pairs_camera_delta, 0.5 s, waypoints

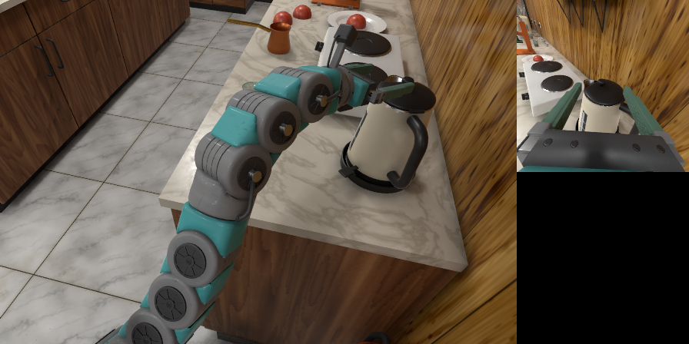R 239 -176 621, 78 -26 57, 60 56 -57, 80. Camera 1489, 4 -69 -72

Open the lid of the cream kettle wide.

position x=+37 y=-4 z=+38 rotation rx=+6.6 ry=+0.6 rz=-0.8 grip=-38
